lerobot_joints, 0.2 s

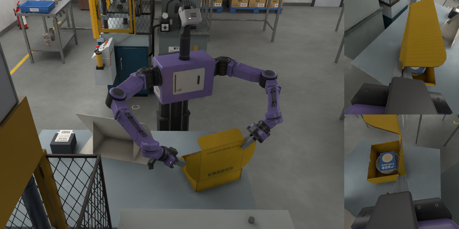R joints 100 51 63 73 -5 -75 -73, 592 -219 1035, 2 76 -65, 100 2 6, 0. L joints 89 43 84 77 -24 -69 -52, 600 99 1062, 3 -76 -64, -100 -2 -2, 7. Torso joints 825. Base. Camera 1567 -653 2047, -77 30 -56, 35 94 1
{"right_j1.pos": 99.6, "right_j2.pos": 50.8, "right_j3.pos": 63.0, "right_j4.pos": 72.9, "right_j5.pos": -4.5, "right_j6.pos": -75.0, "right_j7.pos": -73.1, "right_grip.pos": 0, "left_j1.pos": 89.2, "left_j2.pos": 42.7, "left_j3.pos": 83.9, "left_j4.pos": 76.9, "left_j5.pos": -23.7, "left_j6.pos": -68.6, "left_j7.pos": -52.5, "left_grip.pos": 7, "t1.pos": 825.0, "forward.pos": 0.0, "left.pos": 0.0, "turn_left.pos": 0.0}

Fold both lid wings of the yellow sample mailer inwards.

{"right_j1.pos": 101.2, "right_j2.pos": 54.5, "right_j3.pos": 62.2, "right_j4.pos": 81.6, "right_j5.pos": -8.2, "right_j6.pos": -69.7, "right_j7.pos": -72.7, "right_grip.pos": 0, "left_j1.pos": 89.3, "left_j2.pos": 42.1, "left_j3.pos": 83.7, "left_j4.pos": 76.8, "left_j5.pos": -23.8, "left_j6.pos": -68.4, "left_j7.pos": -52.2, "left_grip.pos": 0, "t1.pos": 824.2, "forward.pos": 0.1, "left.pos": 0.0, "turn_left.pos": 0.0}
